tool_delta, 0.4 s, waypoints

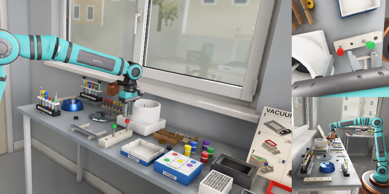R -51 408 1149, 0 100 0, -59 0 -80, 42. Camera 533, 3 26 97, 99 -10 0

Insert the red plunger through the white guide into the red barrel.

R499500535500500500500
